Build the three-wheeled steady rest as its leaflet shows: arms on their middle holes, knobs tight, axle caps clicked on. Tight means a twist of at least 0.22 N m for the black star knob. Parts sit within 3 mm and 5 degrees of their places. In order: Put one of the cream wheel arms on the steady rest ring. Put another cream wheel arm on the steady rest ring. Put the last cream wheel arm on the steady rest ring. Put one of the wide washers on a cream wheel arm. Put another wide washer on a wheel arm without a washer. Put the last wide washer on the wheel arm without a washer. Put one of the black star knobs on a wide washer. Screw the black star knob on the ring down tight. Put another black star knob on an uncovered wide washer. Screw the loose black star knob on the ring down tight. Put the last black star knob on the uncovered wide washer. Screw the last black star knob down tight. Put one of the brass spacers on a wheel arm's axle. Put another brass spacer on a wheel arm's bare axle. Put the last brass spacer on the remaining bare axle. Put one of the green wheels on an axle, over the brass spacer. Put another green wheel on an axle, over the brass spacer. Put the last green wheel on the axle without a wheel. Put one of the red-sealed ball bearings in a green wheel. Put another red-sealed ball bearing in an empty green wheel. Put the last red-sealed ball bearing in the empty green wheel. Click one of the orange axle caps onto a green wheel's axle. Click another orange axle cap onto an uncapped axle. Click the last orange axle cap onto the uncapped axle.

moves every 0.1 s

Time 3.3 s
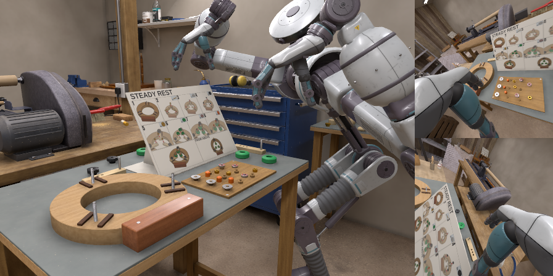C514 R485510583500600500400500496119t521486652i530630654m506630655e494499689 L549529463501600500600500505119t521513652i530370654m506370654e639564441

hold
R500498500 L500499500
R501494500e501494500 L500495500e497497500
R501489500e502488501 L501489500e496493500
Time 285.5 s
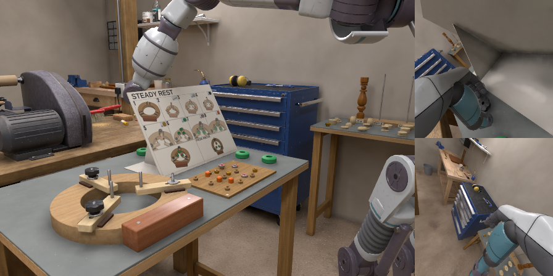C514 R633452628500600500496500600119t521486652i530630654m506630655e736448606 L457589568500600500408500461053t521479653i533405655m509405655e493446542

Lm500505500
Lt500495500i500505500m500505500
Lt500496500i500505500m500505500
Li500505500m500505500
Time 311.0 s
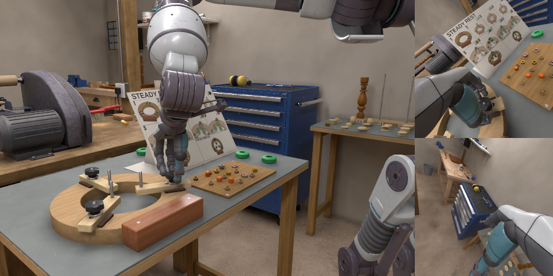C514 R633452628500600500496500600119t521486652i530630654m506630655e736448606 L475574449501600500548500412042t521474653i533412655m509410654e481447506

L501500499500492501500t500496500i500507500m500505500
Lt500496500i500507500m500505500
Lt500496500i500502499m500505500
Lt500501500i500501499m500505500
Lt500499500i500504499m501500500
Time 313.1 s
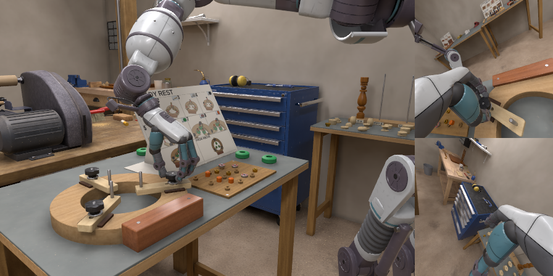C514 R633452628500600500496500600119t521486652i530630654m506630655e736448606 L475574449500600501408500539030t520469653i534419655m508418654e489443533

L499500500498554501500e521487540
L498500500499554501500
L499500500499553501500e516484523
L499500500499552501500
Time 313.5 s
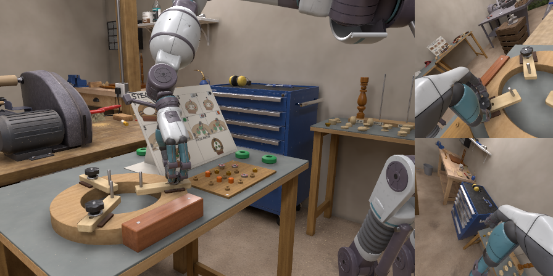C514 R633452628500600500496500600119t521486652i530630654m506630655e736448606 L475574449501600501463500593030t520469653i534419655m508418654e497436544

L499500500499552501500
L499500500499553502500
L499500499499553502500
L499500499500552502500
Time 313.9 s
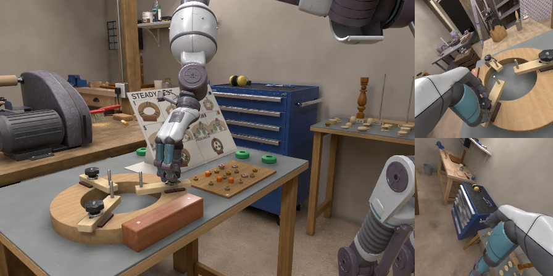C514 R633452628500600500496500600119t521486652i530630654m506630655e736448606 L475574449501600499539501592030t521469653i534419655m508419654e497428540

L499500500500552501500t505475493m500508497e485501468
L499500500501553501500
L499500500501553501500
L500500500501552501500
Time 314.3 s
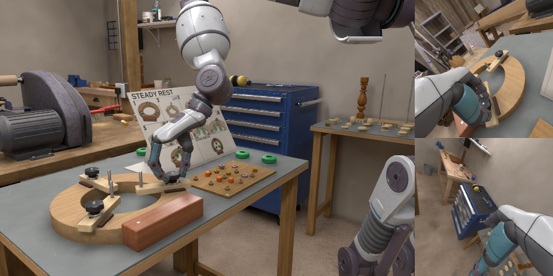C514 R633452628500600500496500600119t521486652i530630654m506630655e736448606 L475574450501600498593500538030t521469653i534419655m508419654e490432528

L500500499501552501500
L500501499502553500500
L500500499502553500500
L500500499502553500500
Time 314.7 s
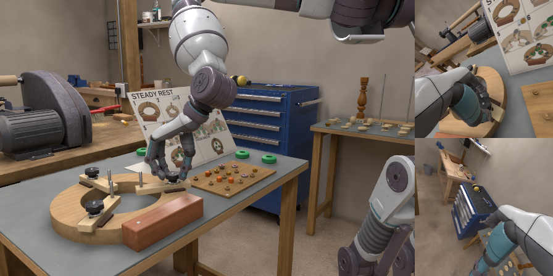C514 R632452628500600500496500600119t521486652i530630654m506630655e736448606 L475574450500600499593500462030t521469653i534419655m508419654e484444518

L500500499501552500500t504480495i498511497m500507498
L500500499501545499500t501492499i499504499m500503499
L500500499501535499500t499500500i500499500m500499500
L500500499501520500500t500501500
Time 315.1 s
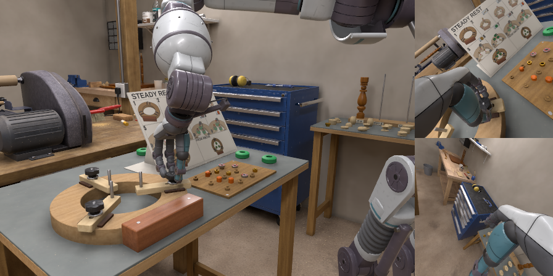C514 R632452628500600500496500600119t521486652i530630654m506630655e736448606 L475574450500600500555500416033t521471654i534417655m508417654e482451511

L500500499500507500500m500499500
Lt500501500i500499500m500499500
Lt500502500i500498500m500497500
Lt500506500i500493500m500493500
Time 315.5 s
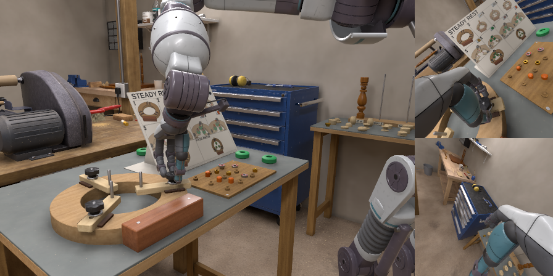C514 R633452628500600500496500600119t521486652i530630654m506630655e736448606 L475574450500600500553500415035t521472654i534416655m508416654e481451511

Lt500508500i499488499m501488500
Lt500505500i500492499m501492500
Lm501497500
L500500500500499500500t500499500
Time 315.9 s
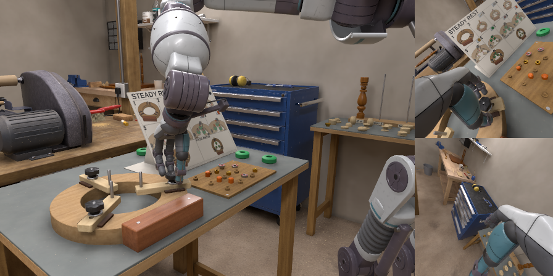C514 R633452628500600500496500600119t521486652i530630654m506630655e736448606 L475574450500600500553500415051t521478654i534406654m509406654e481451511

L500500500500490500500i500501500
L499500500500479500500
L500500501500465500500
L500500501500454500500
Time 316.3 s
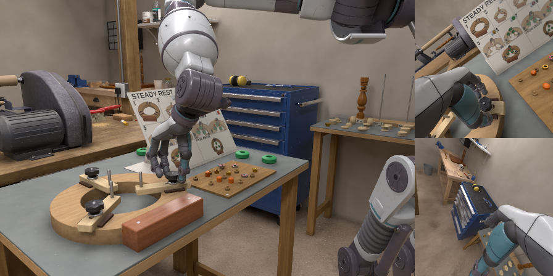C514 R632452628500600500496500600119t521486652i530630654m506630655e736448606 L475574450500600500581500441050t521477654i534407654m509407654e482449512

L501500501500448500500
L501500501500446501500
L500499501499446501500
L500499501499446500500
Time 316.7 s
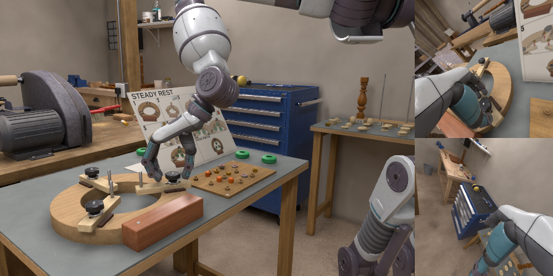C514 R633452628500600500496500600119t521486652i530630654m506630655e736448606 L475574450500600501600500505050t521477654i534407654m509407654e486439520

L500499501499446500500
L501500501499446500500
L500500501499447499500
L500499501499447499500
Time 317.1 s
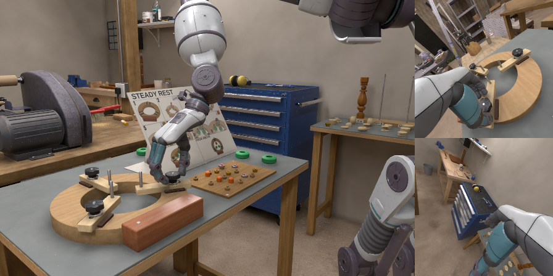C514 R633452628500600500496500600119t521486652i530630654m506630655e736448606 L475574449499600501560500580050t521477654i534407654m509407654e492428530

L499499501499446499500
L499500502499446498500
L499501503500447498500
L499501502500447498500
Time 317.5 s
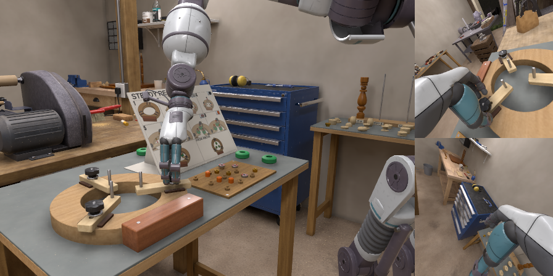C514 R633452628500600500496500600119t521486652i530630654m506630655e736448606 L475574449499600501495499600050t521477654i534407654m509407654e498430543

L499500501500447498500
L499499500500447498500e492528498
L499499499500446498500e484516477
L499500498501446498500
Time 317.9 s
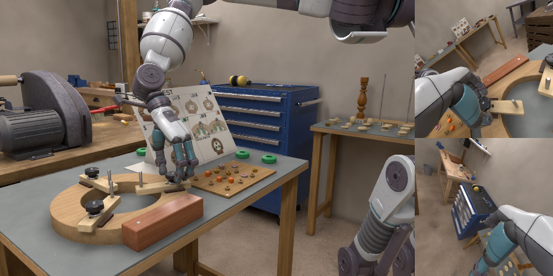C514 R633452628500600500496500600119t521486652i530630654m506630655e736448606 L475573449499600499420500560050t521477654i534407654m509407654e495440542

L500501498501447498500
L499501499501447499500
L500501499502447499500e482511455
L500501499502447499500
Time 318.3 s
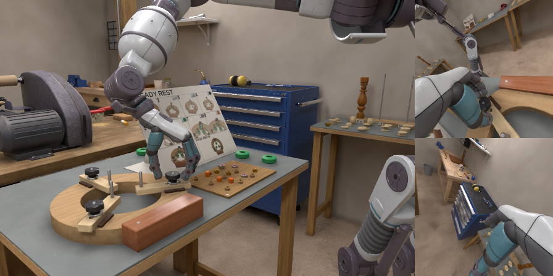C514 R632452628500600500496500600119t521486652i530630654m506630655e736448606 L475574449500600498400500496050t521477654i534407654m509407654e486443525

L500500499502446500500
L501500500502446500500e489510465
L501501499502447500500
L500501499502447501500
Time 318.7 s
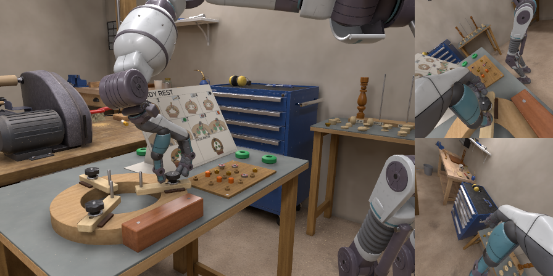C514 R633452628500600500496500600119t521486652i530630654m506630655e736448606 L475574449501600498439499421050t521477654i534407654m509407654e482447512

L500500499502446501500
L501500499502446501500e497504486
L501500500502447501500
L501500499501448501500t500498500i500501500m500501500
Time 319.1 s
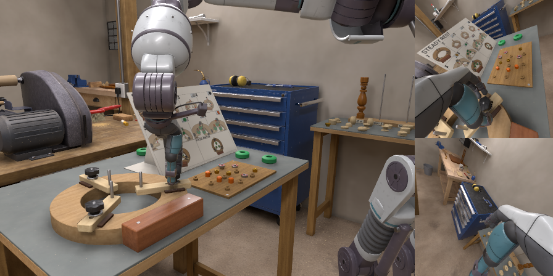C514 R633452628500600500496500600119t521486652i530630654m506630655e736448606 L475574449501600500513500401050t521477654i534407654m509407654e481448505

L500500499501454501500t500495500i500504500m500505500
L500500499501464501500t500495500
L500500500500479501500t500495499i500505500m500505500
L501500500500492501500t500495499i500504500m500505500
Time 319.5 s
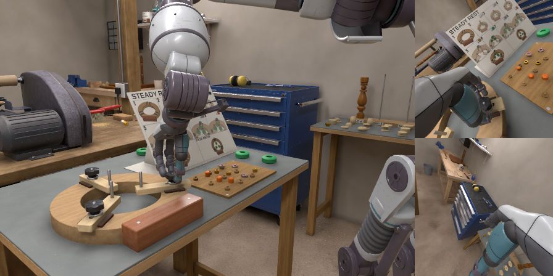C514 R633452628500600500496500600119t521486652i530630654m506630655e736448606 L475574449500600500554500416039t522472653i534412654m509412654e481446505

Lt500496500i500504500m500505500
Lt500502500i500504500m500505500
L499500500500500500500i500504500m500501500
Li500504500m500499500
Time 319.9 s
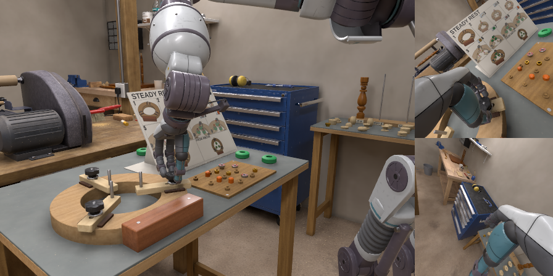C514 R633452628500600500496500600119t521486652i530630654m506630655e736448606 L475574449500600500554500416036t521472653i534416655m509416655e481445505

L500500500500501500500t500495499i500501499m500502499
L501501500500512500500t501488498i499503499m500505498
L501501499500525500500t501483497i499506498m500508498
L500501500500538500500t501488498i499505499m500506498
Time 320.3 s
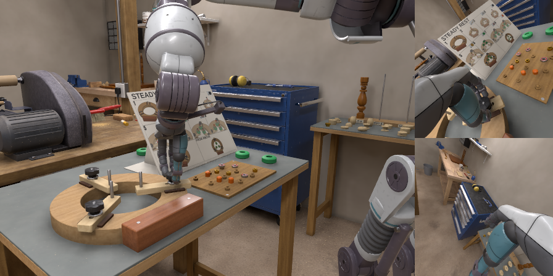C514 R633452628500600500496500600119t521486652i530630654m506630655e736448606 L476574449500600500532501405031t522468653i534416654m509416654e481446504

L499500500499547500500t501487498i499507499m500507498e499508503
L500500500499552500500t501485496i499508498m499508497
L500500500499553499500t501482496i499509498m499509497
L500501500499553499500t502480495i499510498m499511497
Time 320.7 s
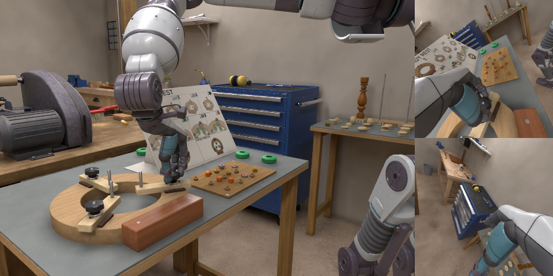C514 R632452628500600500496500600119t521486652i530630654m506630655e736448606 L475574449500600500459500409031t521468653i534417654m508417654e481448507

L499500500499553500500t502479494i499510497
L499500500499553500500e505494525
L499500500499553500500m500510496
L499500500498553500500e511493537
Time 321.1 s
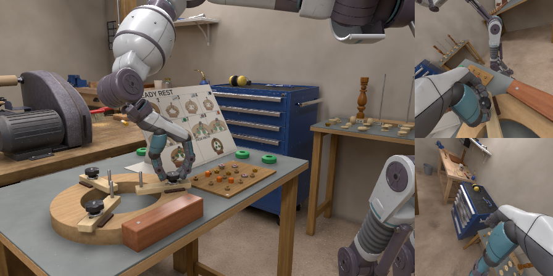C514 R633452628500600500496500600119t521486652i530630654m506630655e736448606 L475574449500600502407500464030t521468653i534417654m508417654e483446516

L499500500498553500500
L499500500498554500500
L499500500498553500500e517489542
L499500500498553501500
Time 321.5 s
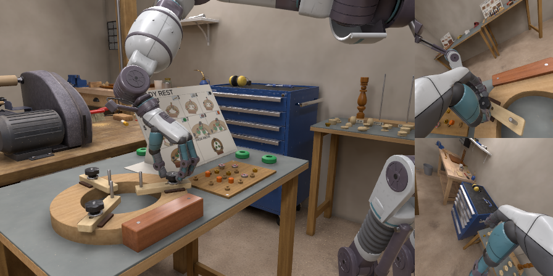C514 R633452628500600500496500600119t521486652i530630654m506630655e736448606 L475574449501600501408500540030t520468652i534418654m508417654e489441531

L499500500498553501500e520489540
L499500500498553501500
L499500500498553501500e517484526
L500500500499553502500
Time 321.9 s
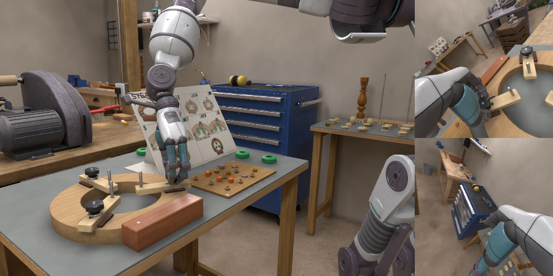C514 R633452628500600500496500600119t521486652i530630654m506630655e736448606 L475574449501600500463500593030t520468652i534418654m508417654e496435543

L500500500499552502500
L499500499499552502500
Re500499500 L499499499499553501500e494490482
L499500499500553501500
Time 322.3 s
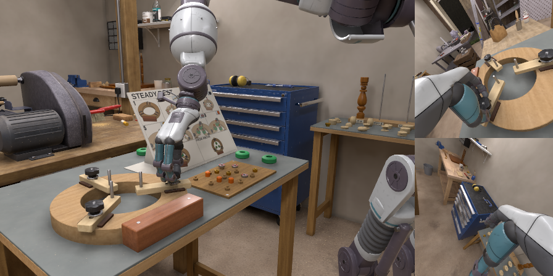C514 R633452628500600500496500600119t521486652i530630654m506630655e736448606 L475574450501600499540500592030t520469653i534418654m508418654e497429540

L499500499500552502500t504479495i498509498
L499500499501552502500
L499500499501552501500
L499500499501552501500
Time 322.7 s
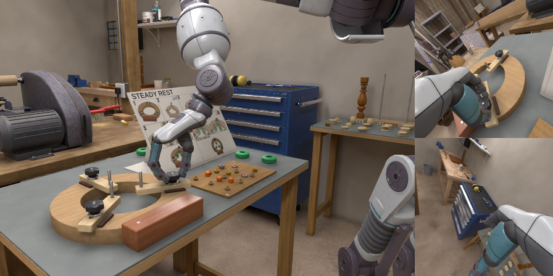C514 R633452628500600500496500600119t521486652i530630654m506630655e736448606 L475574450501600498588500547030t521469653i533418654m508418654e490434530

L499500499501553501500
L499500499502553500500
L499500498502553500500
L499500498502553500500
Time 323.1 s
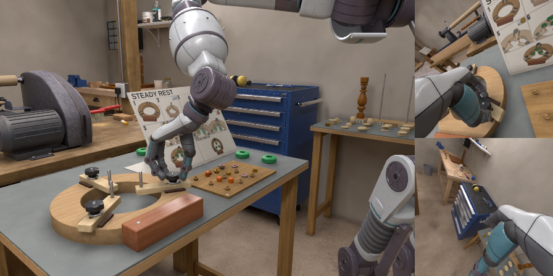C514 R633452628500600501496500600119t521486652i530630654m506630655e736448606 L475574450500600499593500462030t521469653i533418654m508418654e484446519

L499500499501551500500t503482496i499507499m500507498
L499500499501544500500t501493498i500503499m500503499
L499500499501535500500t499500500i500500499m500499500e495505482
L499500499501521500500t499501500i500499500
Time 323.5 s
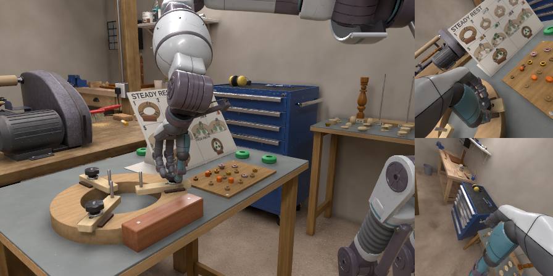C514 R632452628500600500496500600119t521486652i530630654m506630655e736448606 L475574450499600500555500417033t521471653i533417654m508417654e482451512

Lm500499500
L499500499500501499500t499500500i500499500m500499500
Lt500502500i500498500m500497500
L500500499500500500500t500506500i500493500m500492500
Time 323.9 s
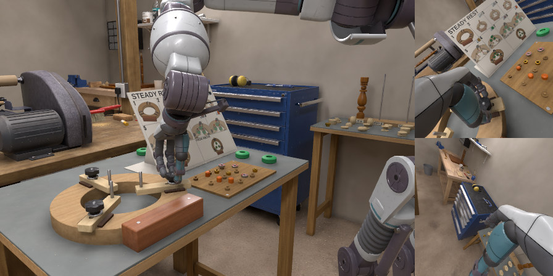C514 R633452628500600500496500600119t521486652i530630654m506630655e736448606 L475574450500600500553500415036t521472653i533416654m508416654e481451511

Lt500507500i500491500m501491500
Lt500504500i500493500
hold
L500501500500499500500
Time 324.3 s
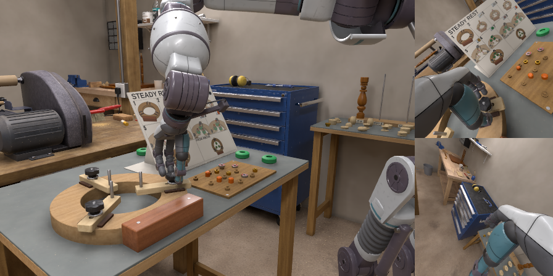C514 R633452628500600500496500600119t521486652i530630654m506630655e736448606 L475574450500600500553500415050t521478653i533407654m509407654e481451510

L500501500500490500500
L500500500500479500500
L500499501500466500500
L500500501500456500500
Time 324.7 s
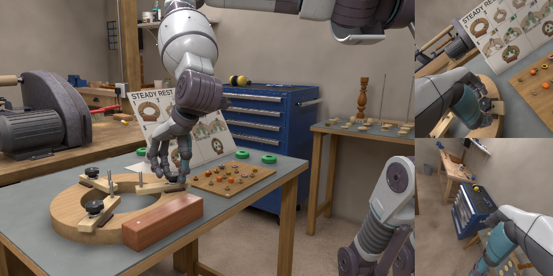C514 R632452628500600500496500600119t521486652i530630654m506630655e736448607 L475574450500600500575500434050t521478653i533407654m509407654e482449512

L500500500500450500500
L500499500500448500500
L501499501499448500500
L501500501499448500500
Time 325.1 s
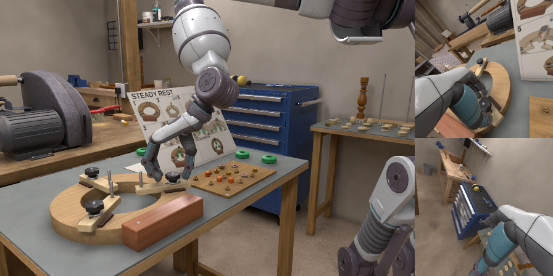C514 R633452628500600500496500600119t521486652i530630654m506630655e736448607 L475574450500600501600500501050t521477653i533407654m509407654e485440520

L500500500499448500500
L500499500498448500500
L500499501498449499500
L500499501499449499500
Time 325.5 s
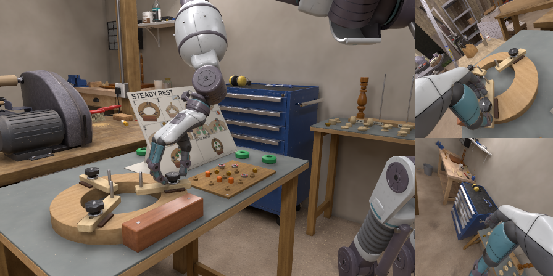C514 R633452628500600500496500600119t521486652i530630654m506630655e736448607 L475574449499600501565500576050t521477653i533407654m509407654e492429529

L499499501499448499500
L499500501499448499500
L499500502499449498500
L499500502499449498500
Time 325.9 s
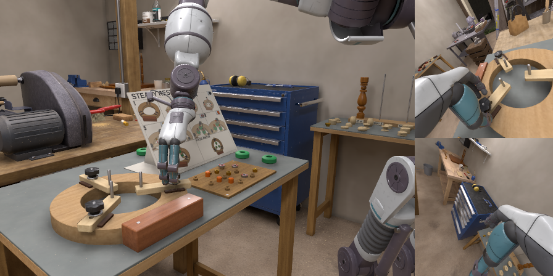C514 R633452628500600500496500600119t521486652i530630654m506630655e736448606 L475574449499600500496499600050t521477653i533407654m509407654e497429542

L499500501500449498500
L499500500500449498500e496531507
L499499499500448498500e488518486
L498499499500448498500
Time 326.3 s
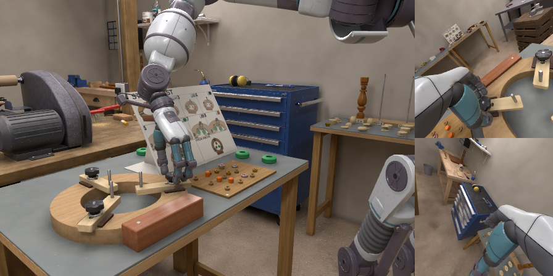C514 R633451628500600501496499600119t521486652i530630654m506630655e736448606 L475574450499600499428500569050t521477653i533407654m509407654e496439545

L499500497501449498500
L500501497501450499500t500498500e480513461
L500500499501456499500t500494500i500504500m500504500
L500500500502465499500
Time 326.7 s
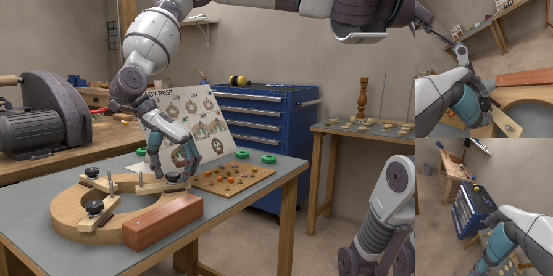C514 R632452628500600500496500600119t521486652i530630654m506630655e736448606 L475574449500600499400500509045t521474653i533409654m509408654e488443530

L500500500502480499500t500495500
L500500498501492500500t500496500i500503500m500504500
Lt500497500i500503500m500504500
Lt500497500i500503500
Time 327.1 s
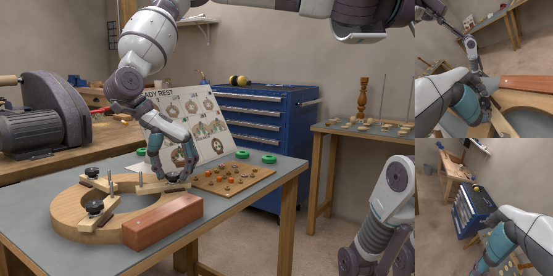C514 R633452628500600500496500600119t521486652i530630654m506630655e736448606 L475574449500600500400500497036t521470653i533413654m509413654e486444525

Lt500496500i500503500m500504500
Lt500501500i500503500m500499500
L500500500500502500500i500503500
L500500500500511500500t500497499i500499500m500501500e503501509
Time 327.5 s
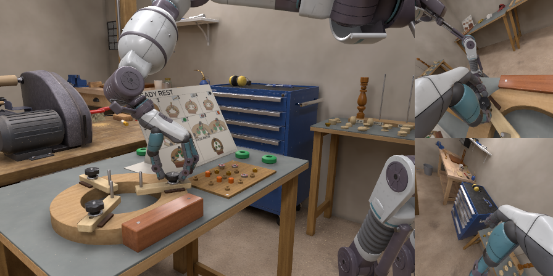C514 R633452628500600500496500600119t521486652i530630654m506630655e736448606 L475574449500600500400500498036t521470653i533415654m509413654e486444525

L500500500500522500500t501487497i500503499m500506498
L500500501500534500500t502481496i499507499m500509498
L500500501499543500500t501480495i499509498m499509497e515492534
L501500501499547501500t501479494i499508498m499510497
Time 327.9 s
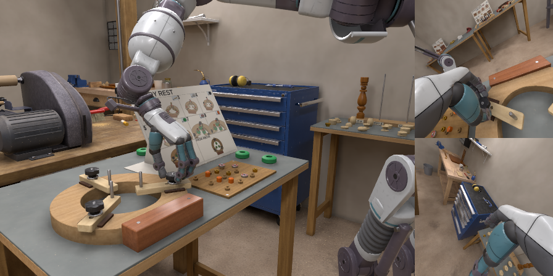C514 R632452628500600500496500600119t521486652i530630654m506630655e736448606 L474574449500600501409500542031t522467653i533416654m509415654e490441534

L501500501499548501500t501478494i499509498m500511497e518488533
L501499501499548500500
L501500500498548500500t499479494m500510497
L501500499499548501500
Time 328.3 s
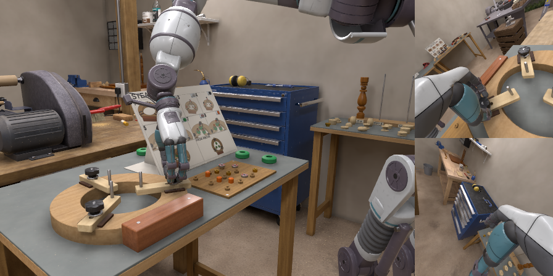C514 R633452628500600500496500600119t521486652i530630654m506630655e736448606 L474574449501600500465500594030t523467653i533417654m509416654e497435544

L501500499499547501500
L501500499499541501500
L500500499499533502500
L500500499500520501500t495478494
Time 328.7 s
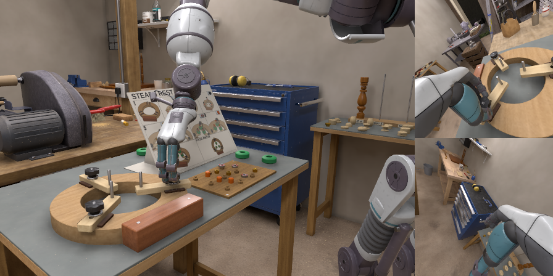C514 R633452628500600500496500600119t521486652i530630654m506630655e736448606 L475574450500600500518500598029t526467653i533417654m508417654e497429542

L500500499500508501500
hold
Lt493478493m501507497
L499500498500503500500t492477493i499509497m501508497
